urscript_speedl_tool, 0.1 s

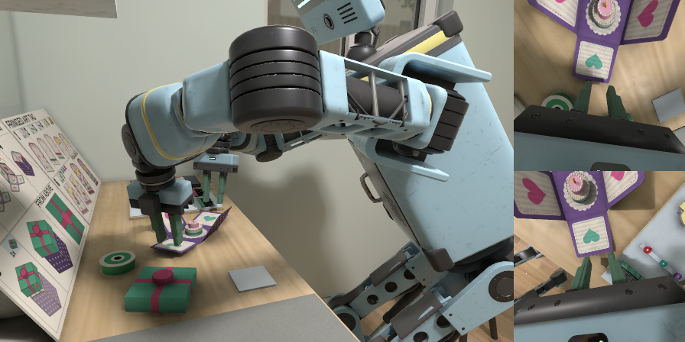R -114 290 891, -8 97 -21, -95 0 32, 30. L -170 290 642, 7 97 21, 94 0 -33, 28. Base. Camera 337, 0 23 97, 100 -1 0

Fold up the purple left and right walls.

speedl(in_tool([-0.026, -0.033, 0.006, -0.01, -0.05, 0.00]), a=5) # right
rq_move(185) # right
speedl(in_tool([-0.025, -0.030, 0.007, -0.01, -0.04, 0.00]), a=5) # left
rq_move(190) # left
set_base([0.000, 0.000, 0.00])
